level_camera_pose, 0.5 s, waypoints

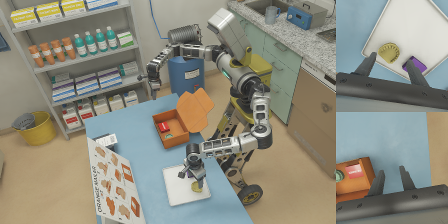R -210 1023 1315, -16 99 -5, -31 0 95, 35. L 5 1103 738, 0 100 1, -53 -1 85, 71. Base. Camera 1165, -8 66 75, 99 11 0
R447756579484599495469500595035 L501776435500600501447499585071 B500500500

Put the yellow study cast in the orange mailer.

L502779434500600500495500600073
